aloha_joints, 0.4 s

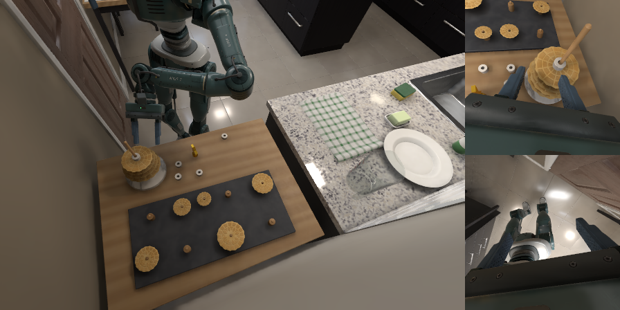R joints -15 134 55 138 -39 77 -110, 234 -169 364, 0 0 -100, 0 -100 0, 110. L joints 62 49 -83 122 18 -96 -82, 495 244 154, 68 36 -65, 46 -89 -1, 59. Torso joints 492. Base. Camera 709 637 758, -45 -17 -88, -47 88 7
[1.084, 0.853, -1.441, 2.125, 0.317, -1.678, -1.439, 0.53, -0.264, 2.332, 0.956, 2.416, -0.683, 1.350, -1.921, 1.00, 0.492, 0.000, 0.000, 0.000]

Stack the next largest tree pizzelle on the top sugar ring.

[1.032, 1.146, -1.420, 2.120, 0.320, -1.417, -1.481, 0.98, -0.264, 2.332, 0.956, 2.416, -0.683, 1.350, -1.921, 1.00, 0.492, 0.000, 0.000, 0.000]
